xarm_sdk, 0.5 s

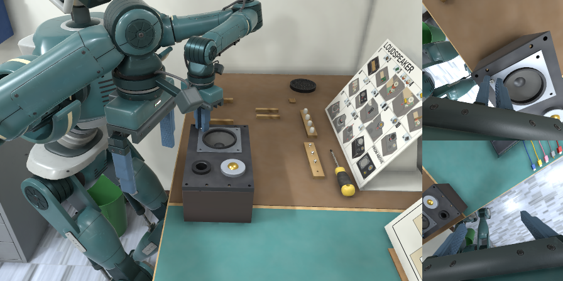R 382 -313 309, 0 0 -100, 0 -100 0, 110. L 302 71 129, 1 -1 -100, 92 -38 1, 13. Base. Camera 638 -690 656, -31 76 -57, 93 38 0
right.set_servo_cartesian([381.6, -312.8, 309.0, -179.8, 0.1, 0.0])
right.set_gripper_position(850)
left.set_servo_cartesian([301.6, 71.5, 129.4, 179.5, 0.2, 67.4])
left.set_gripper_position(101)
base.move(0.0, 0.0, 0.0)

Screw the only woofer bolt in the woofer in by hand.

left.set_servo_cartesian([301.5, 71.6, 129.3, 179.4, 0.1, 67.5])
left.set_gripper_position(12)
base.move(0.0, -0.1, 0.0)
